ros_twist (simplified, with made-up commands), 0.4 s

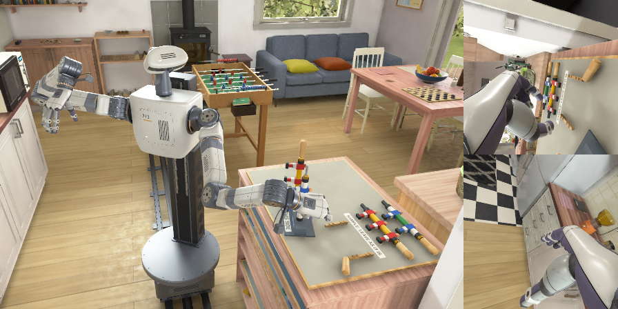R 360 -270 356, 0 0 -100, 100 0 0, 96, tips 15 -12 123, 21 106 124, 4 106 125, -13 107 122, -28 104 102. L 362 736 183, -62 17 -77, -3 -98 -20, 26, tips 15 -18 124, 15 -75 125, 7 -44 74, -10 -40 66, -21 -39 59. Base. Camera 1312 746 932, -82 -28 -49, -33 94 2

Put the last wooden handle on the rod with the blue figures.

right_twist: {linear: {x: 0.000, y: 0.000, z: 0.000}, angular: {x: 0.00, y: 0.00, z: 0.00}}
right_gripper: {position: 0.096}
right_thumb: {thumb_x: 0.000, thumb_y: 0.000, thumb_z: 0.000}
right_index: {index_x: 0.000, index_y: 0.000, index_z: 0.000}
right_middle: {middle_x: 0.000, middle_y: 0.000, middle_z: 0.000}
right_ring: {ring_x: 0.000, ring_y: 0.000, ring_z: 0.000}
right_little: {little_x: 0.000, little_y: 0.000, little_z: 0.000}
left_twist: {linear: {x: 0.089, y: 0.160, z: -0.156}, angular: {x: 0.03, y: -0.33, z: 0.03}}
left_gripper: {position: 0.026}
left_thumb: {thumb_x: 0.000, thumb_y: 0.000, thumb_z: 0.000}
left_index: {index_x: 0.000, index_y: 0.000, index_z: 0.000}
left_middle: {middle_x: 0.000, middle_y: 0.000, middle_z: 0.000}
left_ring: {ring_x: 0.000, ring_y: 0.000, ring_z: 0.000}
left_little: {little_x: 0.000, little_y: 0.000, little_z: 0.000}
cmd_vel: {linear: {x: 0.000, y: 0.000}, angular: {z: 0.000}}
